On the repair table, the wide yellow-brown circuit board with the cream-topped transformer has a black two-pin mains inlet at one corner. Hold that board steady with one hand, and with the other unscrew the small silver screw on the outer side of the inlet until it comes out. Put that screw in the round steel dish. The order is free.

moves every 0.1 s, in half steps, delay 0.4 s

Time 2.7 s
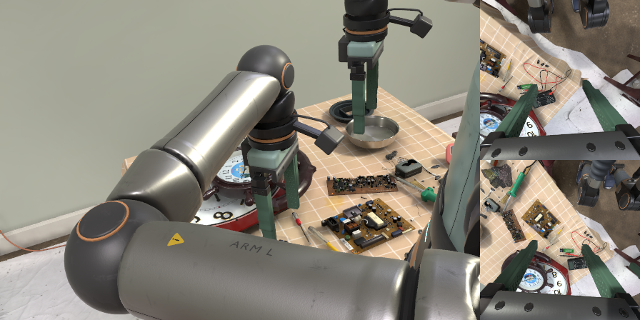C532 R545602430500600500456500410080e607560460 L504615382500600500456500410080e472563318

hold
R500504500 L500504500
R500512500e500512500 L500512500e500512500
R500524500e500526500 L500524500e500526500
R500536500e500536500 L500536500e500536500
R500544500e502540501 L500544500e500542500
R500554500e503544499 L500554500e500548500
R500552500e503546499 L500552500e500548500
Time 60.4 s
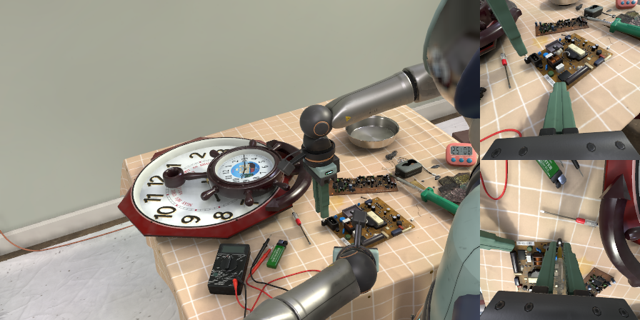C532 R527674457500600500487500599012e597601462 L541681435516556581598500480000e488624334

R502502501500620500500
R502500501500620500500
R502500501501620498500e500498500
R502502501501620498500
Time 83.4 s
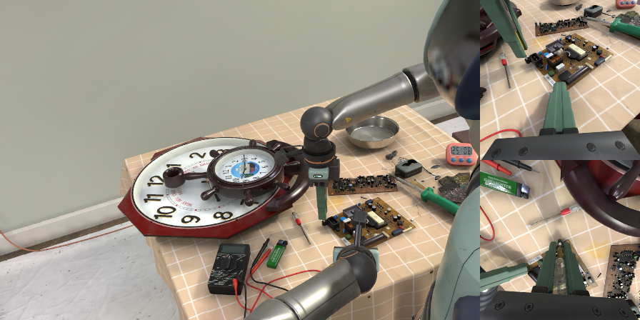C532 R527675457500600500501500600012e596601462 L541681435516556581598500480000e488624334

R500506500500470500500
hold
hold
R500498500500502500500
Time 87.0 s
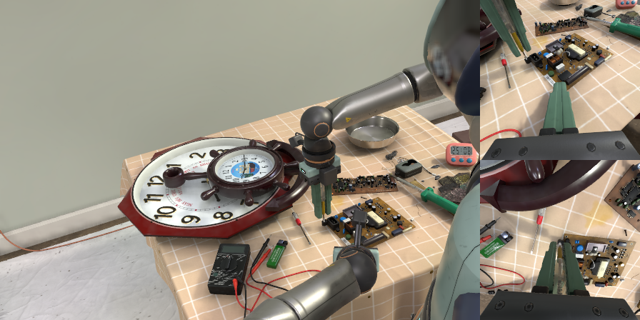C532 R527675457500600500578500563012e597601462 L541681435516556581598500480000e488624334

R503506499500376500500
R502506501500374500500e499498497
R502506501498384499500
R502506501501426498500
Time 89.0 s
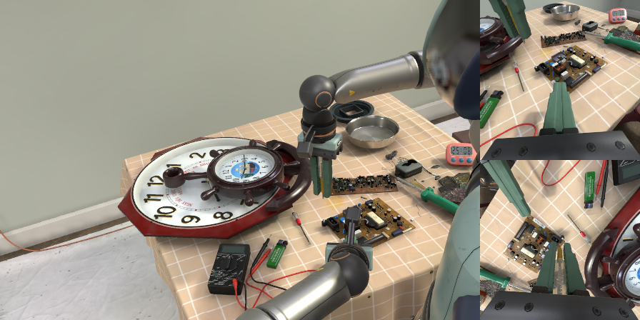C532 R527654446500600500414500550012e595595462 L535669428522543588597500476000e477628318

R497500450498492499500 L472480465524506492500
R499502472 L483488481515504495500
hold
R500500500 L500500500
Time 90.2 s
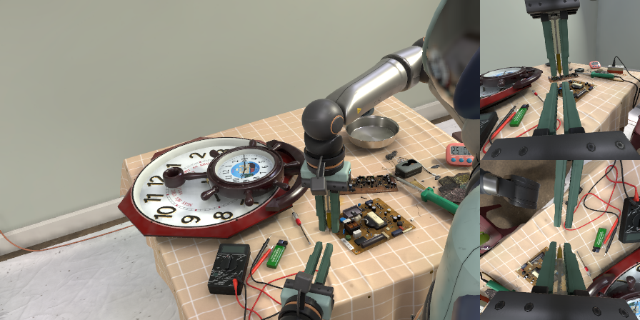C532 R525653420500600500407500536012e583592461 L521656413536500593593500464017e483651288

L510500525
L507500515
L504500508
L501500503
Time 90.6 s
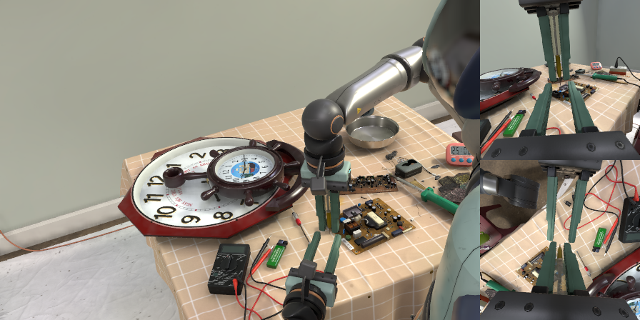C532 R525653420500600500407500536012e583592461 L524656420536500593593500464028e485652296

hold
hold
L500500500500500500472
hold
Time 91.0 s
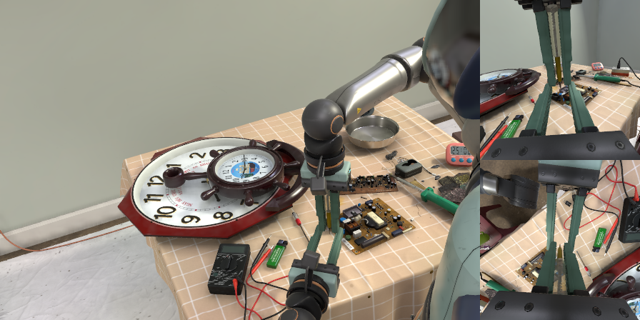C532 R525653420500600500407500536012e583592461 L526656423536500593593500464028e486652298

hold
hold
hold
hold
hold
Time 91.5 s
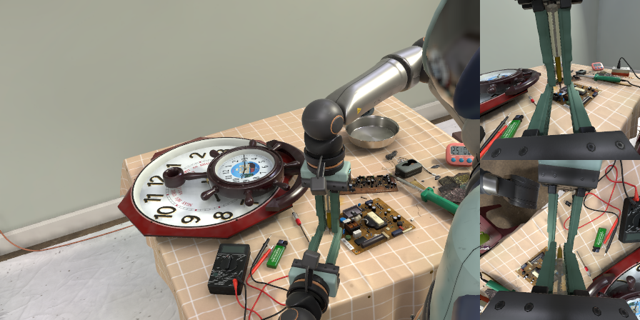C532 R525654420500600500407500536012e583592461 L526657423536500593593500464015e486652298

hold
R500500500500498500516
hold
R500500500500500500500
hold
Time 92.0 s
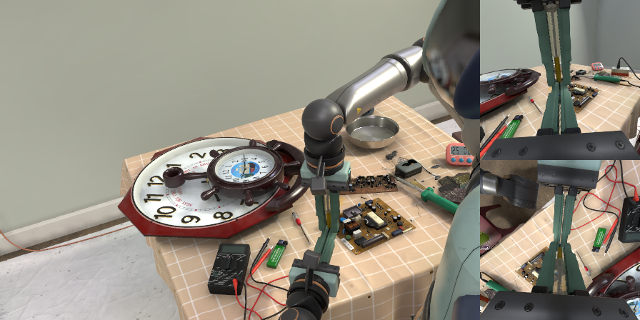C532 R525653420500600500407500536012e583592461 L526656423536500593593500464002e486652298

hold
hold
R504490512
R513470534
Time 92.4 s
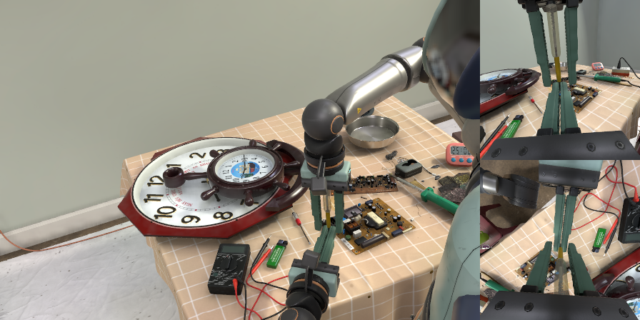C532 R525653420500600500407500536028e583592461 L525657423536500593593500464002e486652298

R521452559500496500500
R529442580500486500500
R527448573500462500500 L500500500494500487500
R517466542500432500500 L500500500484500462500
R505482515501422498500e509492499 L498500499474500437500
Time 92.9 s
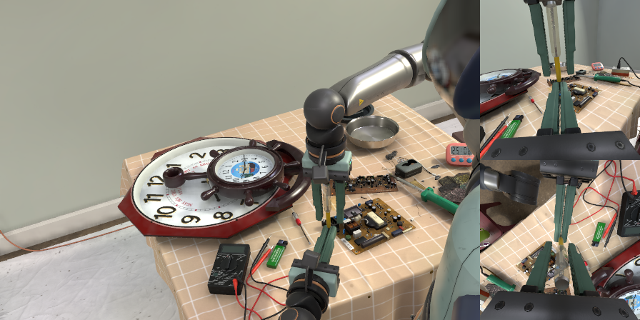C532 R528648427500600500406500535028e590592462 L526656423536500593593500464002e486652298

R503490503501434498500 L500500500466500418500
R489498496500444500500 L500500500462500406500
R467508486500446500500 L500500500460500403500
R444514478500436500500 L500500500462500406500
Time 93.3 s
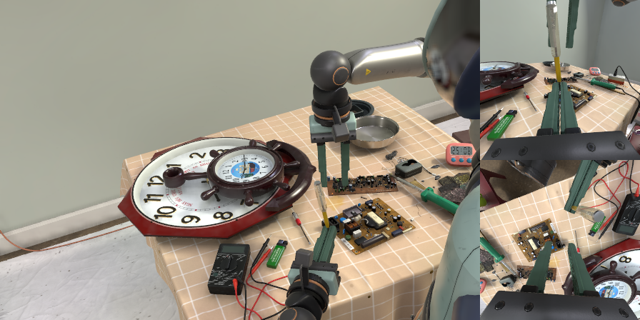C532 R532639438500600500400500493028e598592461 L525656423536500593589471466002e485651298

R429520472500422500500 L500500500464500411500
R425522471500416500500 L500500500468500423500
R430522471500420500500e424494492 L500500500476500443500
R440522477499434502500e438492488 L500500500486500463500
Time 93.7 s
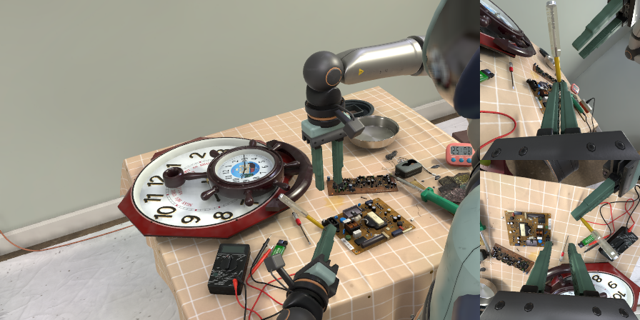C532 R525640435500600500413500451028e590591461 L525657423536500593545413482002e484651299

R461524484499456502500e460502492 L500500500495500485500
R477520492499474502500
R491510497
R498502499500498500500
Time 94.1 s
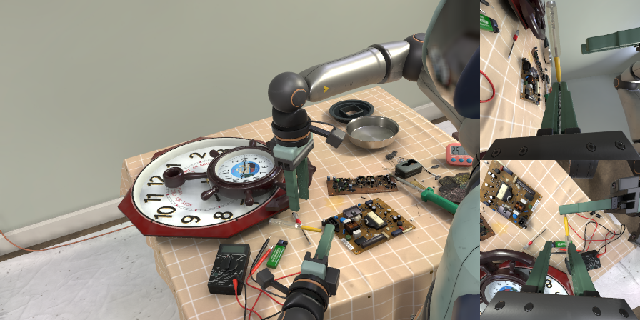C532 R510645429500600500454500411028e574590460 L526657423536500593501400499002e484650299

hold
hold
R502508501
R502518501
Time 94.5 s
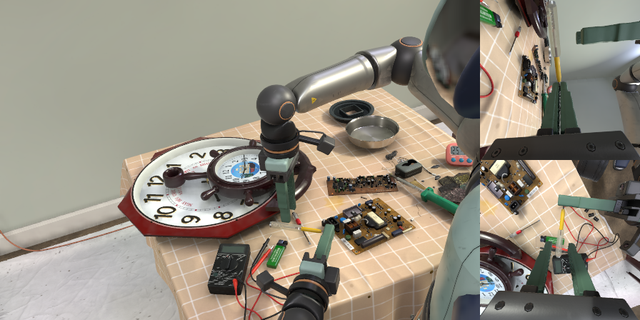C532 R507648428500600500465500406028e571591459 L526657423536500593500400500002e484650299

R500526500
R500530500
R500530500
R501526498
R500520500
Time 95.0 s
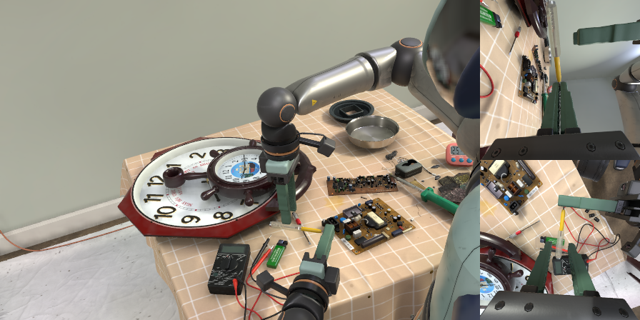C532 R507650428500600500465500406028e571592459 L526657423536500593500400500002e484650299

R500514500
R500508500
hold
hold
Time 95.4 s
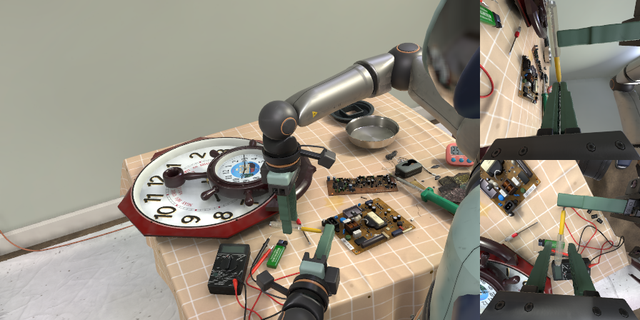C532 R507656428500600500465500406028e571594459 L526657423536500593500400500002e484650299

R500500500500500500472
hold
hold
hold
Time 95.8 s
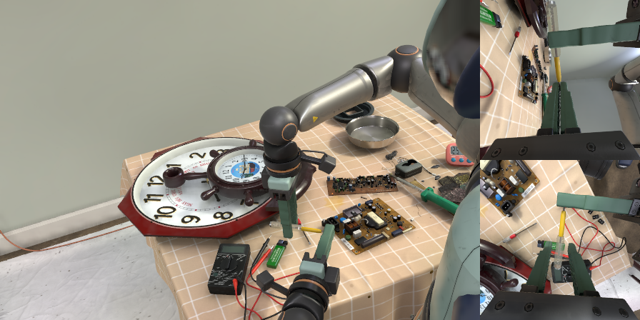C532 R507658428500600500465500407028e571595460 L526657423536500593500400500002e484650299

hold
hold
L500500500500500500535
hold
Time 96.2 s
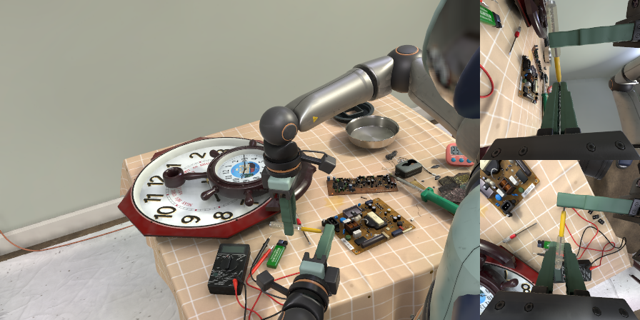C532 R507658428500600500465500407012e571595460 L526657423536500593500400500002e484650299

hold
hold
hold
hold
hold
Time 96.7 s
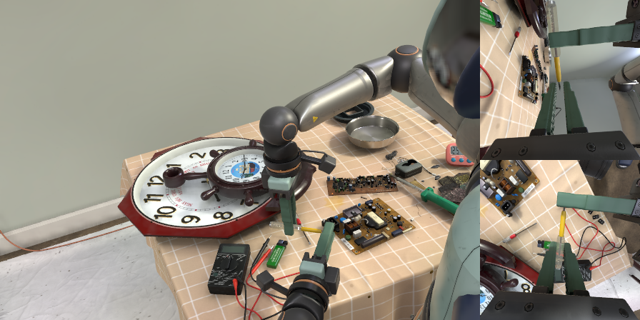C532 R507658428500600500465500407012e571595460 L526657423536500593500400500021e484650299

hold
L494496487
L485490465
R509506510500512500500 L477484445
R528520529500532500500 L473482433
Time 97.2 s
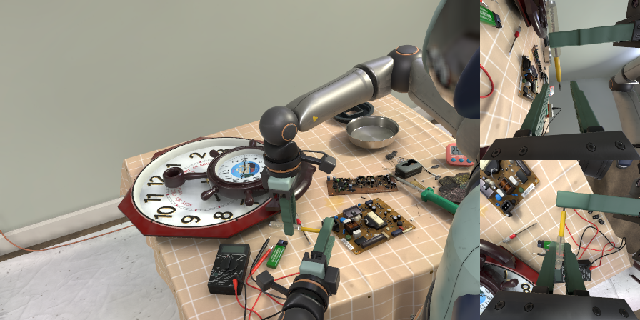C532 R507658428500600500465500407012e571595459 L526657423536500593500400500037e484650299

R548536549500554500500 L474482436
R561548562500570500500 L480486448
R561556562500570500500 L488490468
R553560553500560500500 L494496487
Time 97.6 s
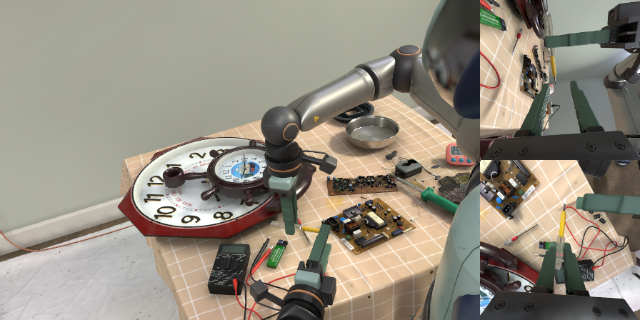C532 R510660431500600500454500411012e574596460 L521654412536500593500400500037e480647288

R536560536500540500500
R515558516502518501500e508510501 L500502500
R505550504
R500536500500500500500
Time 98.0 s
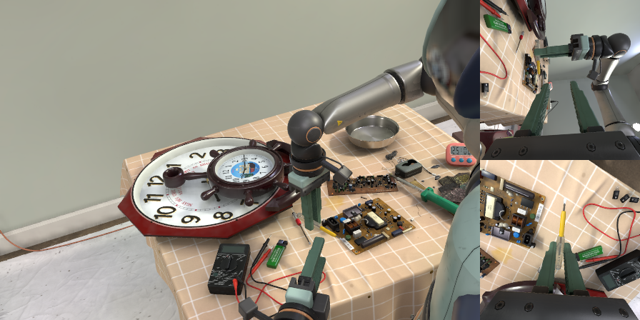C532 R523672444500600499417500444012e590601462 L518651404536500593500400499037e478644280

R501522498
hold
hold
hold
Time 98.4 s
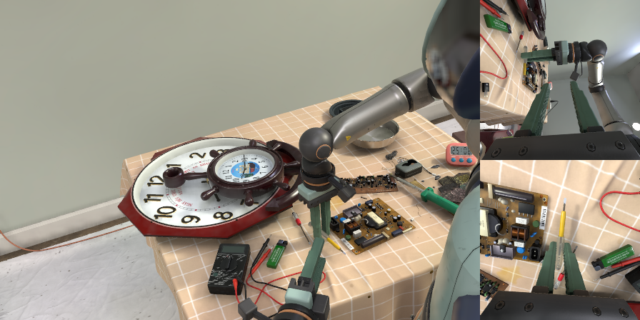C532 R525683446500600500413500451012e591603462 L518651404536500593500400499037e478644280

R500500500500500500510
R500500500500500500508
hold
hold
R499484502
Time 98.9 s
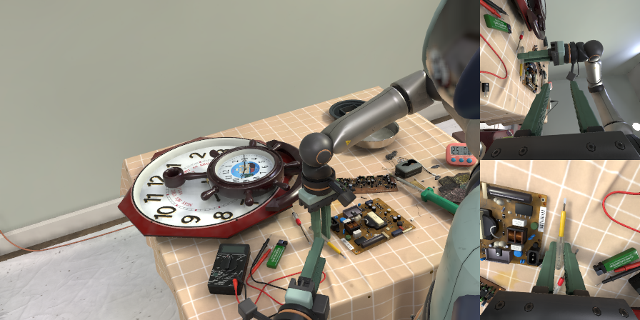C532 R525684446500600500413500451015e591604462 L518652404536500593500400499037e478644280

R499456502
R504442501494514498500
R512448502486538493500
R520464505476560491500 L504506506499498510500
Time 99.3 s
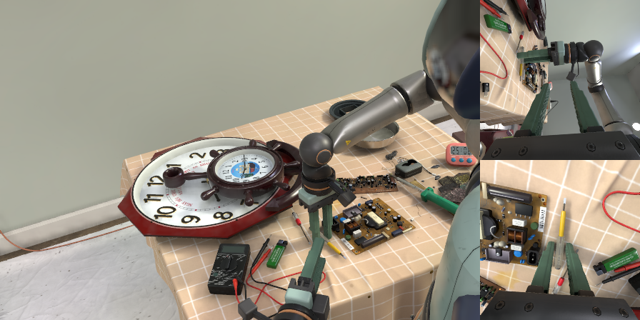C532 R525683446500600500413500451020e591603462 L518652405536500593500400499037e478645280

R523480508469576493500 L513514517499498527500
R523492508463584497500 L523522530500498547500
R519494507463586504500 L528532540499498561500
R516492508465584509500 L533538544498502570500
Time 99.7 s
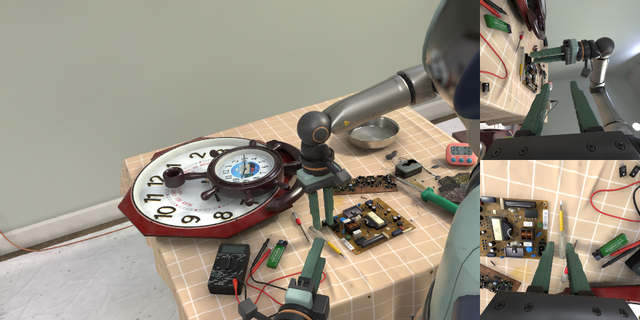C532 R527672447502599489403499475020e595601462 L519652405535501594503400500037e478645280

R513492511467582514500 L534540546497506573500
R512492513471580517500 L534540546496508575500
R510492514474578520500 L534540546494512576500
R510492519478576526500e592504446 L534542546492516576500e496454564
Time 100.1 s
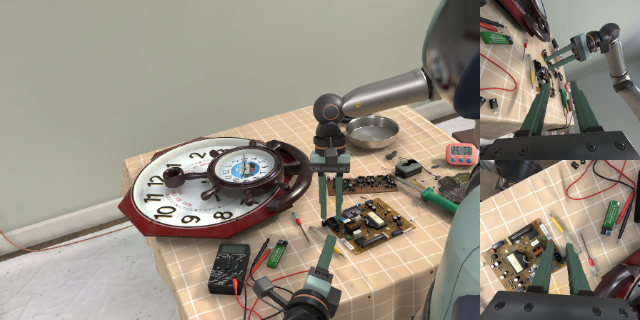C532 R532670448485593465407499538020e610603459 L524658413531517593544410501037e477644291

R510492520484574528500 L534542546491520573500e517418612
R505494521487570529500e575504440 L533540544489520566500e523390621
R505504523492566529500e557492448 L526536539488520562500e540400608
R492512516496550522500e527492473 L523526530489520547500
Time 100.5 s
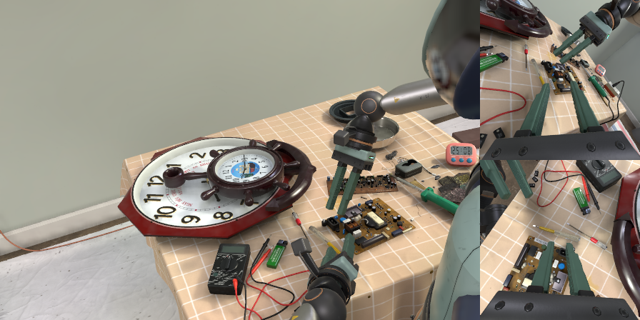C532 R534668452450580467445500584020e630603450 L532667424524537590586449498037e477634311

R480530508498526512500 L517520523492518535500
R478530501 L510514514494510521500e525472530
R489516500500502500500 L506506506497504509500e512494513
hold
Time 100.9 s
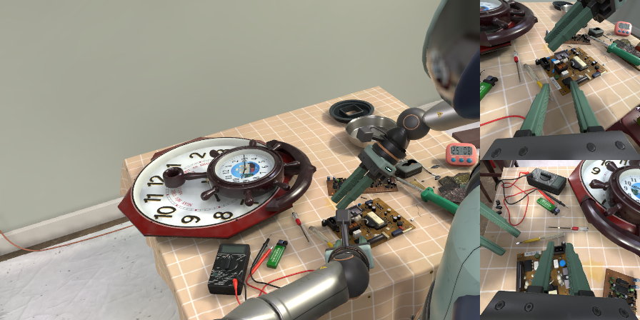C532 R535669456425566492490500599020e642603440 L539674432517553583599491486037e484614334

hold
hold
R494504500500500500494 L502506501500500500463
R489508500 L502512501e499520496
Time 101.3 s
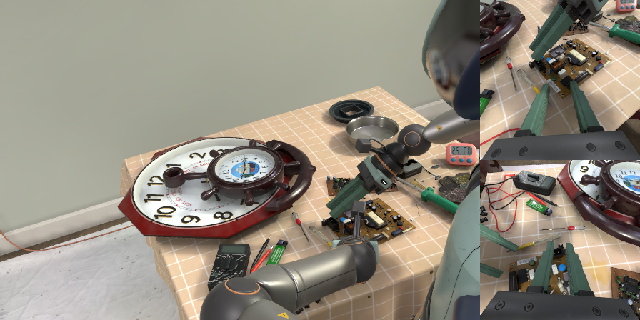C532 R532673457424564495494500600020e639603443 L540676434515557580598500481037e488611338

R485510501 L504516499e500530494
R483510500 L502516501e499530491
R485514501 L502516501e503524497
R489514500 L502514501e503514499
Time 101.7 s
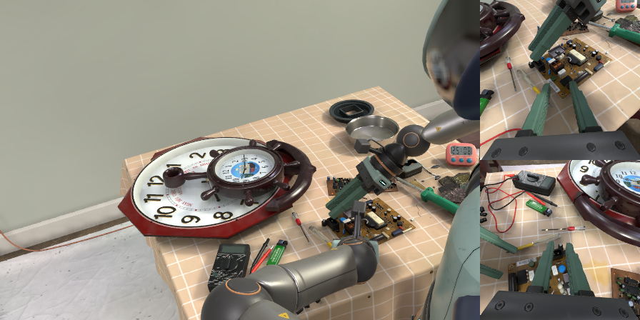C532 R531674457424564495493500600020e638603444 L540677434516557580598500481025e488612338

R492512499 L502512501e501506498
R494510500 L500508500
hold
hold
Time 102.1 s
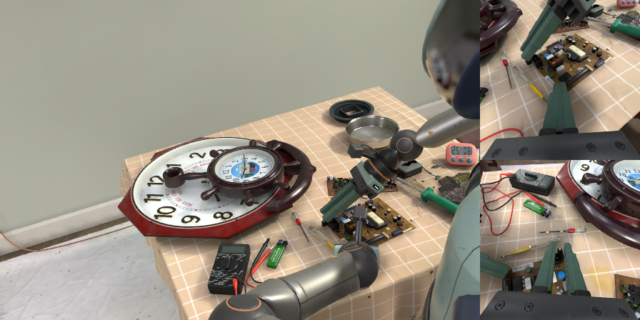C532 R527677457424564495493501600014e634603447 L541681435515558580598500481000e489617337

hold
R499502502
hold
hold
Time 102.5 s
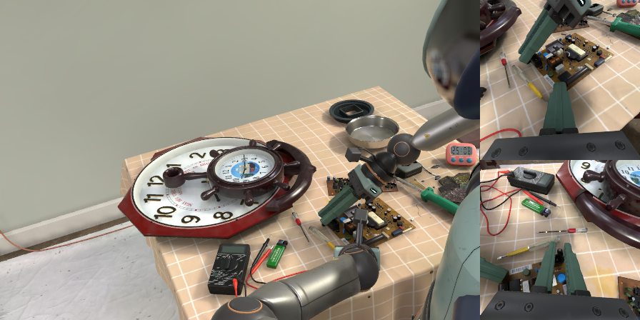C532 R527678457424564495493500600014e632603448 L541681435515557581598500481000e489618337

hold
R500502500500500500486
hold
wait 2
R500494500
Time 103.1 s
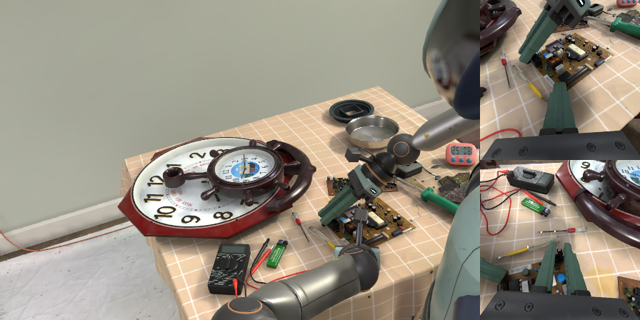C532 R527678457424564495493500600014e632603448 L541681435515557581598500481000e489618337

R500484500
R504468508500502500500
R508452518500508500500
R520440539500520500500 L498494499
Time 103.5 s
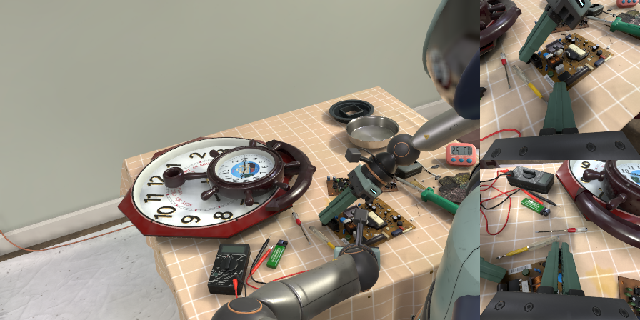C532 R527678457424564495493500600004e632603448 L541681435515557581598500481000e489618337

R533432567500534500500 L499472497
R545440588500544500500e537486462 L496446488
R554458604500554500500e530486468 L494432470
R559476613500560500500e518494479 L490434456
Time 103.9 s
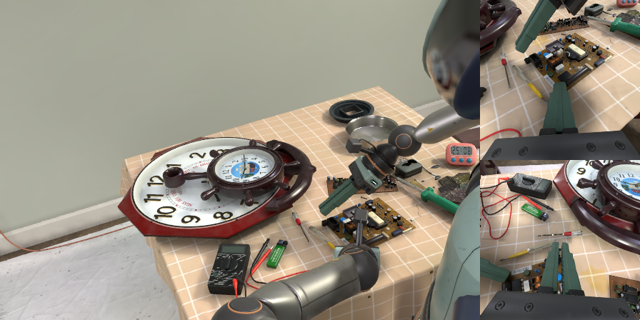C532 R528670460423564498498500600005e638601444 L541681435515557581598500481000e489617337

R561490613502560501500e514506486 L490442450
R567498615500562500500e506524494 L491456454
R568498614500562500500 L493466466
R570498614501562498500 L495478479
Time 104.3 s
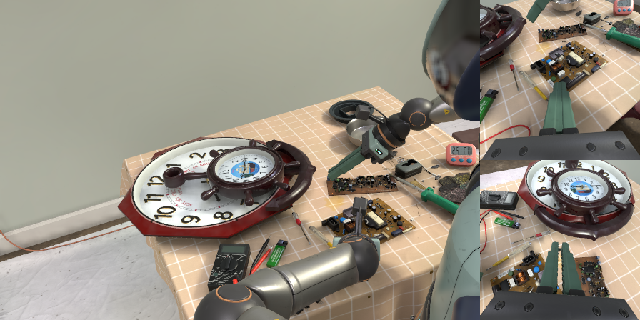C532 R539658480428564525533500594005e644598437 L540669430515557580598500481000e483606334

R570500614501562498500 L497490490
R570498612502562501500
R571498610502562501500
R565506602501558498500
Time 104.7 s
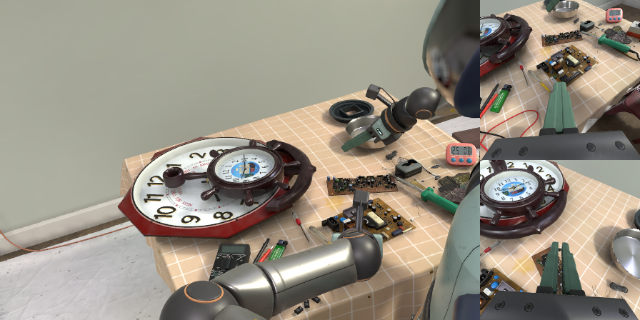C532 R553658505446564554571500570005e644602437 L538660421515557580598500481000e479600329

R560520594501554498500
R541534568500538500500
R519544536500516500500e466506524
R503540514
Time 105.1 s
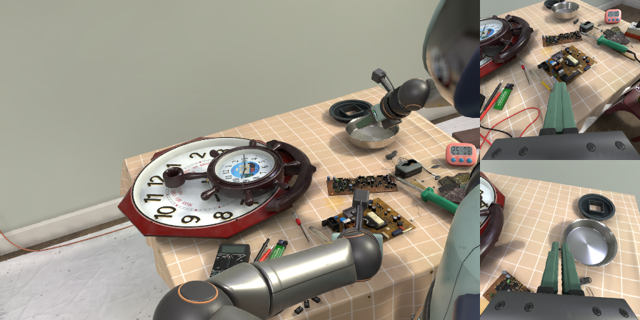C532 R569657529476564573595501531004e637604444 L538659420515557580598500481000e478600328

R499520504500500500500
hold
hold
hold
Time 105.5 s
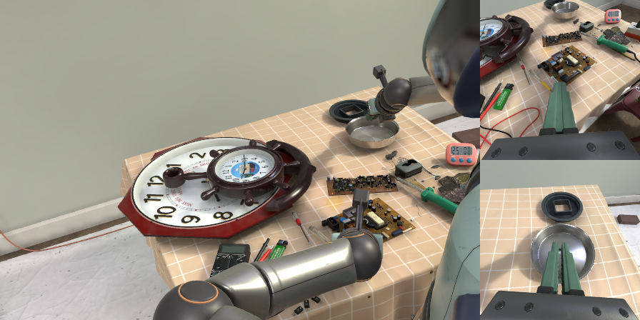C532 R576665541493564576600500509004e630605450 L538660420515557580598500481000e478600328

R510506508500502500500 L500500500500500500540
R518514515500504500500
R515530516
R508542513
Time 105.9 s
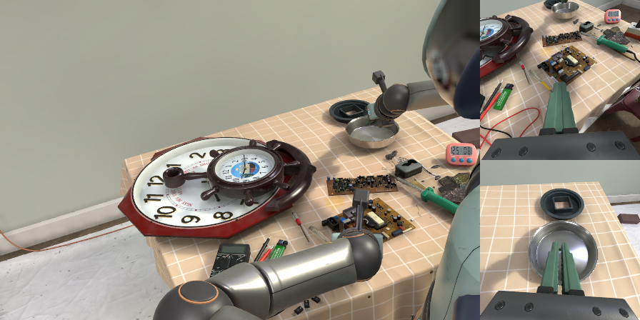C532 R576666541493564576600500509004e629605450 L538659420515557580598500481000e478600328

R503542510
R500536506
R499530502
R500524500
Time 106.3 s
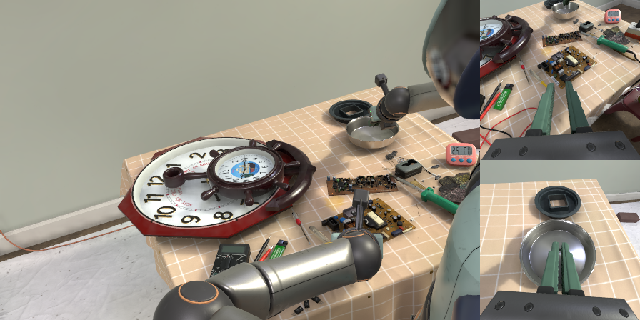C532 R579672545494564577600500507004e626604452 L538659420515557580598500481028e478600328

R500512500
R501510498498502499500
hold
hold
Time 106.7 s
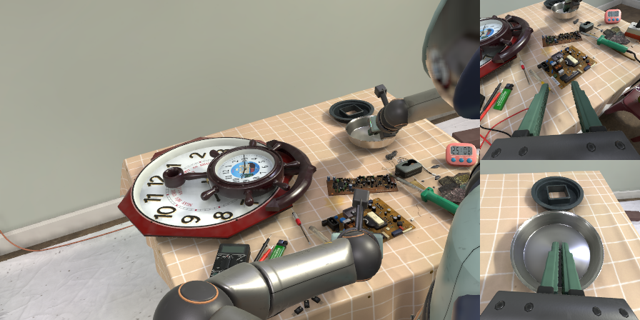C532 R578678546494564577600500507004e623604454 L538659420515557580598500481040e478600328

R501510498496498499522
hold
R503510499498500499500
R502506501
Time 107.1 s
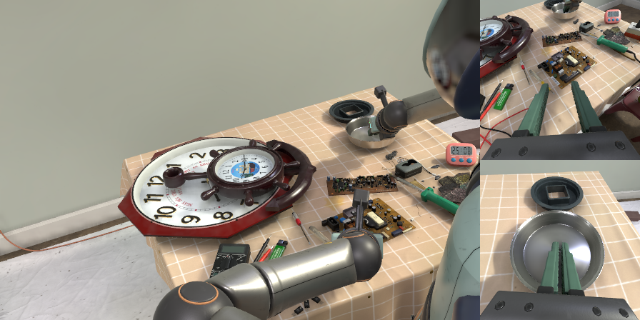C532 R578678546495563577600500506004e623604454 L538659420515557580598500481040e478600328

hold
hold
R501502498
R500482494
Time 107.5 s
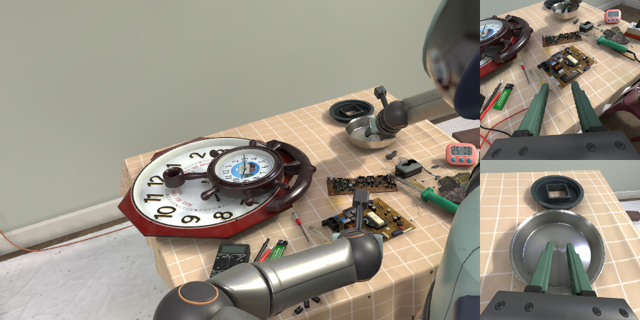C532 R579678546495564577600500507026e622604454 L538659420515557580598500481040e478600328

R501454485
R501430473 L500500500
R501422462
R502426458e546508466
R503434461
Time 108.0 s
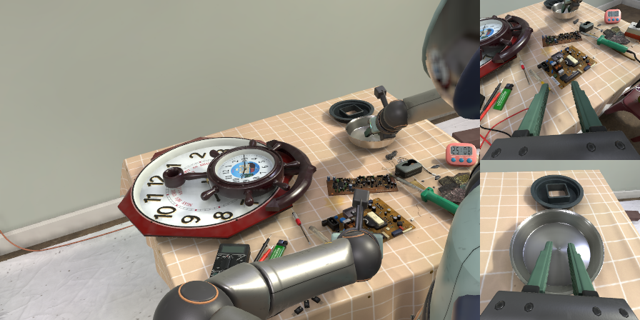C532 R579676545495564577600500507026e626604452 L538659420515557580598500481040e478600328

R503448469
R501462479
R500480489
hold
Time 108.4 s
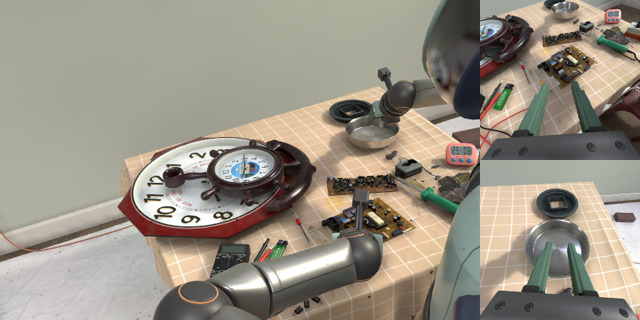C532 R579660536495564576600500507026e636605445 L538660420515557580598500481040e478600328

hold
hold
hold
R500500500
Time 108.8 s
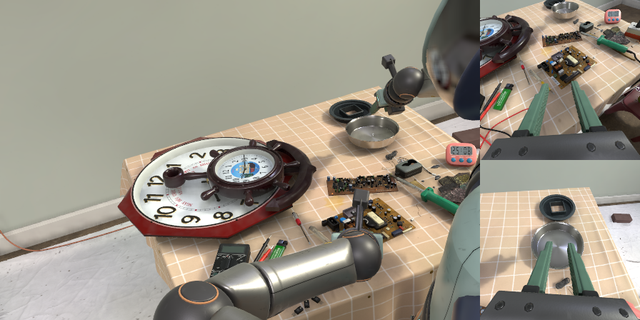C532 R580653532495565576600500507026e638605443 L538659420515557580598500481040e478600328

hold
hold
hold
hold
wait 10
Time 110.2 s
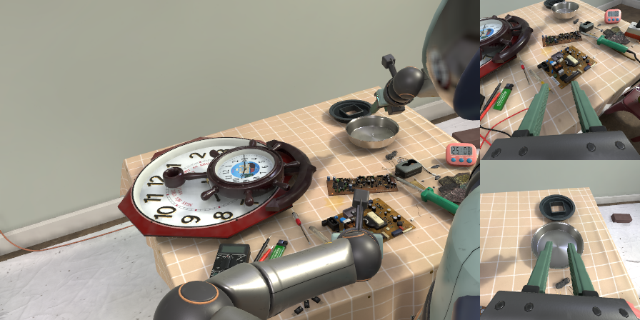C532 R580653532495565576600500507026e638605443 L538659420515557580598500481040e478600328

hold
hold
hold
hold
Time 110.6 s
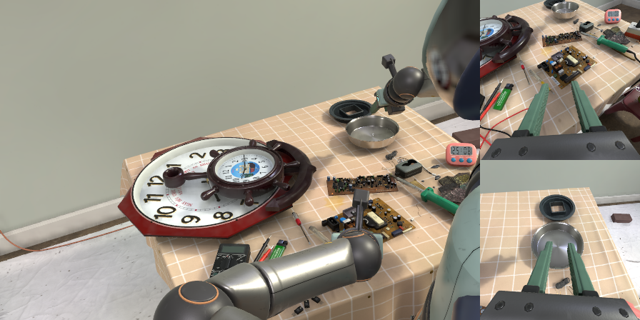C532 R580653532495565576600500507026e638605443 L538659420515557580598500481040e478600328

done
